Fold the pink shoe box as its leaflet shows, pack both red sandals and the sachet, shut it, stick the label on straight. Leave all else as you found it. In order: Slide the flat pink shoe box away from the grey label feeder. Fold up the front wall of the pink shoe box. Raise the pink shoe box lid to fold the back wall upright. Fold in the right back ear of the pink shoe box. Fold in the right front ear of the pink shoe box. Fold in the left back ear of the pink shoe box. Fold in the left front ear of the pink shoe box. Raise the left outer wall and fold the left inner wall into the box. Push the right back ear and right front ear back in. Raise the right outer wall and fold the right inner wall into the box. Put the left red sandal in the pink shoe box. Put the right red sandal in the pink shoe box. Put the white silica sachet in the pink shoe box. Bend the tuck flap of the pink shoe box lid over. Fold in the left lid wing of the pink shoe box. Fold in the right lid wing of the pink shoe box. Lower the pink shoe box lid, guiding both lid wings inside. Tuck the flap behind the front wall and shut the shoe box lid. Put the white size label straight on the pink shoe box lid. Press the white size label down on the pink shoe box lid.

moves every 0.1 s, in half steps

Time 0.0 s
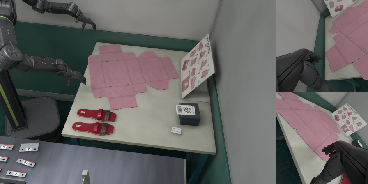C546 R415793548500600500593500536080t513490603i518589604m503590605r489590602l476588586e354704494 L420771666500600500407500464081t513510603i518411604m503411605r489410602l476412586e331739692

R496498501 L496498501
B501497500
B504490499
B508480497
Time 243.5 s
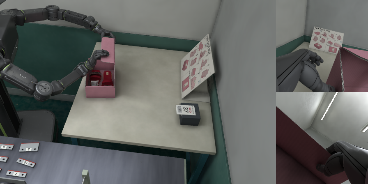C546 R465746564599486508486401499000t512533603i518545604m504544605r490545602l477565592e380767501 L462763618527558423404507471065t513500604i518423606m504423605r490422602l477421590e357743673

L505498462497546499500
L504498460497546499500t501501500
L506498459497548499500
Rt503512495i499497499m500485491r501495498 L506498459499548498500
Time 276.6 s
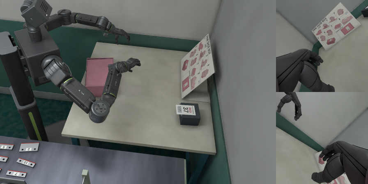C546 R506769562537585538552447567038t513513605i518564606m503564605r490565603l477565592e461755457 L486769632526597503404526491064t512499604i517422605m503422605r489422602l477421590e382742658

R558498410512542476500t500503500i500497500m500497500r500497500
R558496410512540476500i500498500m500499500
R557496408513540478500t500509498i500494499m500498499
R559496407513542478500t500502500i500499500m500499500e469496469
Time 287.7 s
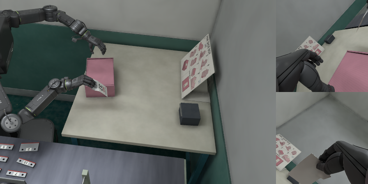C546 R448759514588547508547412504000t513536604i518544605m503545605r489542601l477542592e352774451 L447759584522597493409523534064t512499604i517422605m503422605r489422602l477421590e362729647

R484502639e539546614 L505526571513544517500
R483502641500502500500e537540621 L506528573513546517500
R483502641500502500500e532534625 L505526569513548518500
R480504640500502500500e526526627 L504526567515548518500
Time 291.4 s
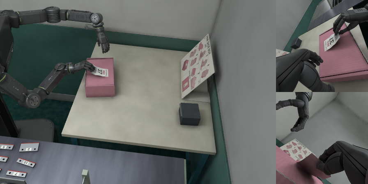C546 R439782571588547504547412502000t513535604i518544605m503545605r489542601l477542592e356786500 L449771612495600508449491586064t512499604i517422605m503422605r489422602l477421590e368727639

R499506496 L509516439
R497508497 L510520426
R495508498 L512524419
R495508498 L511524417
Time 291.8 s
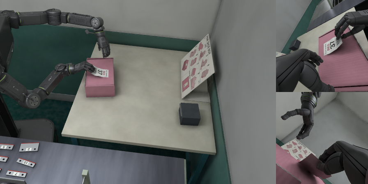C546 R439783571588547504547412502000t513535604i518544605m504545604r489542601l477542592e356786500 L451774602495600508449491586064t512499604i517422605m503422605r489422602l477421590e371729634

R496506500 L509528422500502500500
R496508500 L509534426
R496508500 L506538431
R496510500 L504542437
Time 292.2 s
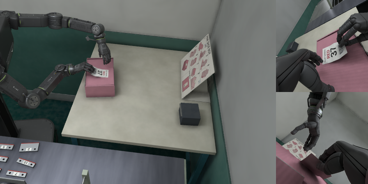C546 R439785571588547504547412502000t513535604i518544605m504545604r489542601l477542592e356786500 L453780590495600508450491586064t512499604i517422605m503422605r489422602l477421590e374732626

R497508497 L502542450
R497506499 L500540461
L500536477
L498534488
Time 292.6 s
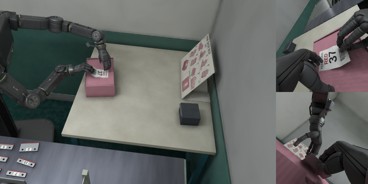C546 R439786571588547504547412502000t513535604i518544605m504545604r489542601l477542592e355786500 L454786583495600508450491586064t512499604i517422605m503422605r489422602l477421590e375735621

L498524494
L497512499
hold
hold
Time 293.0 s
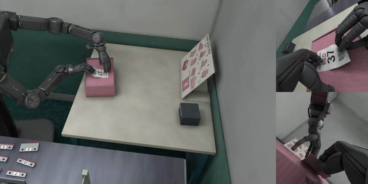C546 R439786571588547504547412502000t513535604i518544605m504545604r489542601l477542592e355786500 L454789583496600507450491586064t512499604i517422605m503423605r489422602l477421590e375736620

hold
Rt501505499i500497499m500498500
Rt500502500i500499500m500499500
R497498499t500499500i500501500m500501500r500501500l500501500
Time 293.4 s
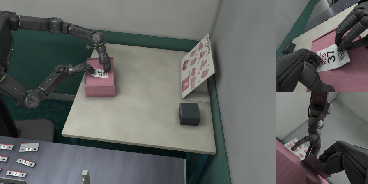C546 R439786571588547504547412502000t513535604i518545606m504545605r489542601l477542592e355786500 L454789583496600507450492586063t512499604i517422605m504423605r489422602l477421590e375736620

Ri500501500r500502500l500502500 Lm500498501
Rt500498500i500502500m500502500r500503500l500503500
Rt500497500i500503500m500503500r500503500l500503500
Rt500493500i500507500m500506500r500507500l500507500
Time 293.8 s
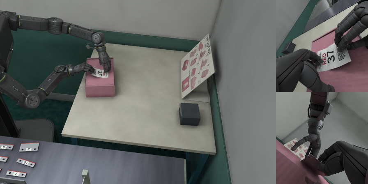C546 R438786571588547504547412502001t513533604i518547606m504547605r489544601l477544592e355786500 L454789583496600507450492586064t512499604i517422605m504423605r489422602l477421590e375736620

Rt500488500i500510500m500509500r500511501l499513500
Rt499487500r500510501l500512500 Lm499498501
Rt499489500r500507501 Lm499497502
Rr500503500l501503500
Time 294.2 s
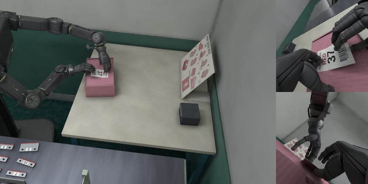C546 R439786571588547504547412502023t513520604i518556606m504556605r489556602l476557592e355786500 L454789583496600507450492586063t512499604i517422605m504424605r489422602l477421590e375736620

hold
hold
Rt499499500 Lm499496501
R497496499t499500500
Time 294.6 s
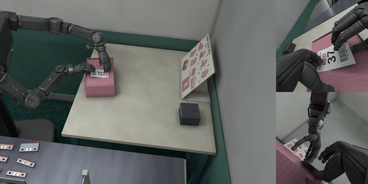C546 R439786571588547504547412502026t513517604i518557606m504556605r489557602l477558592e355786500 L454789583496600507450492586063t512499604i517422605m503423606r489422602l477421590e375736620

R497496499t499502500
R495496498t500504500
R484498497t500504500 Lm499496500
R473498497
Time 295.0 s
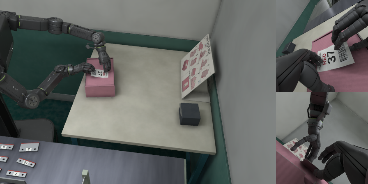C546 R438786571588547504547412502023t512521604i518557606m504556605r489557602l477558592e355787500 L454789583496600507450492586064t512499604i517422605m503423606r489422602l477421590e375736620

R466498494
R465496487500500504500 Lm500495500
R477496468499498513500
R493494447498494524500
